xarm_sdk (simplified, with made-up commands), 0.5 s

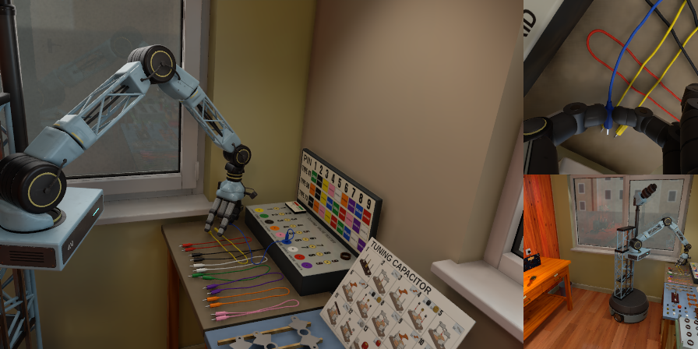R 569 488 815, -6 -9 -99, -50 -86 11, 5, tips 0 -17 159, 30 103 173, 0 11 160, -30 98 176. Base. Camera 609 -1118 1631, 4 93 -35, 100 -2 8
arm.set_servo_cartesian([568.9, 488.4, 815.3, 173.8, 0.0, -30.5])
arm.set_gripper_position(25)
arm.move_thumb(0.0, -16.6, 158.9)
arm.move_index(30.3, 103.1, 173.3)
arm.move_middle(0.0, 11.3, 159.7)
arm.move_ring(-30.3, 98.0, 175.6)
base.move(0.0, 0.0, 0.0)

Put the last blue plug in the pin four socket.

arm.set_servo_cartesian([607.0, 473.6, 870.7, 189.7, 5.8, -22.8])
arm.set_gripper_position(0)
arm.move_thumb(0.0, -2.7, 149.3)
arm.move_index(30.3, 108.1, 169.9)
arm.move_middle(0.0, -7.7, 148.7)
arm.move_ring(-30.3, 98.9, 174.6)
